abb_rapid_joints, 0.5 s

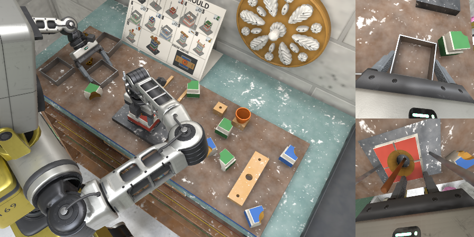R joints 98 9 -104 96 -84 77 69, 388 29 949, 0 0 -100, 28 -96 0, 44. L joints 71 82 -95 90 -48 59 -91, 398 362 887, 13 -63 -77, -98 -20 0, 97. Torso joints 435. Base. Camera 96 -516 1893, 34 42 -84, 78 -62 0
T_ROB_R: MoveAbsJ [97.5,8.9,-104.1,95.8,-83.7,76.5,68.9], vmax, fine, tool0;
T_ROB_R: g_MoveTo 44.1;
T_ROB_L: MoveAbsJ [70.5,81.6,-94.8,89.8,-48.3,58.9,-91.5], vmax, fine, tool0;
T_ROB_L: g_MoveTo 97.0;
Set_torso [434.8];
Set_base [0.0,0.0,0.0];

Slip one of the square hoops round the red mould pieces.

T_ROB_R: g_MoveTo 55.3;
T_ROB_L: g_MoveTo 85.0;
